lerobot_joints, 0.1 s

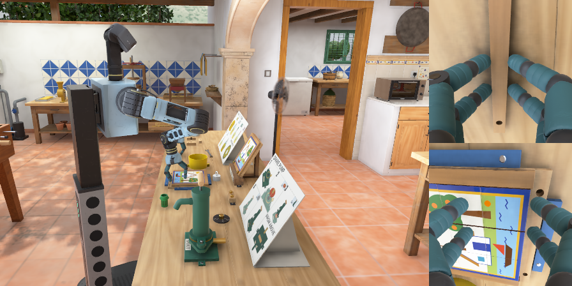R joints 74 14 -117 108 -125 74 130, 331 -22 49, 17 -8 -98, -90 40 -19, 63, tips 19 -41 131, 19 38 131, -19 39 131, -19 -41 131. L joints 56 46 -79 51 -100 65 -31, 521 422 16, -1 0 -100, 81 -59 -1, 16, tips 18 15 131, 19 -17 131, -19 -17 131, -19 17 131. Torso joints 798. Base. Camera -265 -1492 706, 47 84 -29, 88 -48 1
{"right_j1.pos": 74.0, "right_j2.pos": 14.1, "right_j3.pos": -117.4, "right_j4.pos": 107.6, "right_j5.pos": -125.3, "right_j6.pos": 73.6, "right_j7.pos": 130.3, "right_grip.pos": 56, "right_thumb_x.pos": 18.6, "right_thumb_y.pos": -40.6, "right_thumb_z.pos": 130.9, "right_index_x.pos": 18.6, "right_index_y.pos": 38.3, "right_index_z.pos": 131.1, "right_middle_x.pos": -18.6, "right_middle_y.pos": 39.0, "right_middle_z.pos": 130.9, "right_ring_x.pos": -18.6, "right_ring_y.pos": -40.6, "right_ring_z.pos": 131.0, "left_j1.pos": 55.6, "left_j2.pos": 46.4, "left_j3.pos": -78.7, "left_j4.pos": 51.2, "left_j5.pos": -99.8, "left_j6.pos": 64.8, "left_j7.pos": -31.5, "left_grip.pos": 15, "left_thumb_x.pos": 18.4, "left_thumb_y.pos": 14.9, "left_thumb_z.pos": 131.3, "left_index_x.pos": 18.6, "left_index_y.pos": -17.5, "left_index_z.pos": 130.8, "left_middle_x.pos": -18.6, "left_middle_y.pos": -17.5, "left_middle_z.pos": 130.9, "left_ring_x.pos": -18.6, "left_ring_y.pos": 16.6, "left_ring_z.pos": 130.8, "t1.pos": 798.1, "forward.pos": 0.0, "left.pos": 0.0, "turn_left.pos": 0.0}

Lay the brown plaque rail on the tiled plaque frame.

{"right_j1.pos": 78.7, "right_j2.pos": 17.3, "right_j3.pos": -115.4, "right_j4.pos": 112.7, "right_j5.pos": -121.0, "right_j6.pos": 75.3, "right_j7.pos": 129.1, "right_grip.pos": 58, "right_thumb_x.pos": 18.6, "right_thumb_y.pos": -40.8, "right_thumb_z.pos": 130.9, "right_index_x.pos": 18.6, "right_index_y.pos": 40.9, "right_index_z.pos": 131.0, "right_middle_x.pos": -18.6, "right_middle_y.pos": 40.6, "right_middle_z.pos": 131.0, "right_ring_x.pos": -18.6, "right_ring_y.pos": -40.9, "right_ring_z.pos": 131.0, "left_j1.pos": 55.6, "left_j2.pos": 46.3, "left_j3.pos": -78.7, "left_j4.pos": 51.1, "left_j5.pos": -99.8, "left_j6.pos": 64.7, "left_j7.pos": -31.5, "left_grip.pos": 10, "left_thumb_x.pos": 18.4, "left_thumb_y.pos": 13.5, "left_thumb_z.pos": 130.8, "left_index_x.pos": 18.6, "left_index_y.pos": -16.0, "left_index_z.pos": 130.8, "left_middle_x.pos": -18.6, "left_middle_y.pos": -16.0, "left_middle_z.pos": 130.9, "left_ring_x.pos": -18.6, "left_ring_y.pos": 12.6, "left_ring_z.pos": 130.8, "t1.pos": 798.9, "forward.pos": -0.1, "left.pos": 0.1, "turn_left.pos": 0.0}
